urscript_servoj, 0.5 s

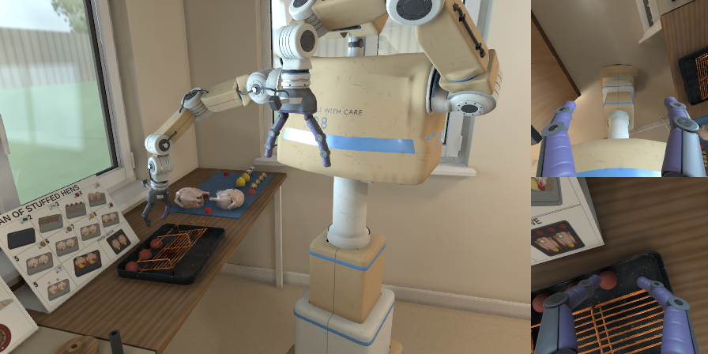R joints -8 80 -27 79 -50 -20 -102, 198 -680 96, 0 -29 -96, -100 -2 1, 52, tips 0 -35 146, 0 34 146. L joints 132 -11 -96 90 -74 41 -75, 284 -20 453, 0 0 -100, 0 -100 0, 126, tips 0 75 146, 0 -74 147. Torso joints 668. Base. Camera 935 370 659, -77 -56 -32, -58 81 -3
servoj([-0.1353, 1.3911, -0.4755, 1.3796, -0.8784, -0.3532, -1.7875]) # right
rq_move(149) # right
set_thumb([0.000, -0.035, 0.146]) # right
set_index([0.000, 0.034, 0.146]) # right
servoj([2.2994, -0.1997, -1.6721, 1.5690, -1.2940, 0.7091, -1.3075]) # left
rq_move(0) # left
set_thumb([0.000, 0.075, 0.146]) # left
set_index([0.000, -0.074, 0.147]) # left
set_torso([0.668])
set_base([0.000, 0.000, 0.0000])

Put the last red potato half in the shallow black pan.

servoj([-0.3865, 1.5321, -0.5375, 1.3255, -0.7425, -0.2552, -1.3567]) # right
rq_move(138) # right
set_thumb([0.000, -0.038, 0.146]) # right
set_index([0.000, 0.038, 0.146]) # right
set_base([0.000, 0.000, 0.0004])
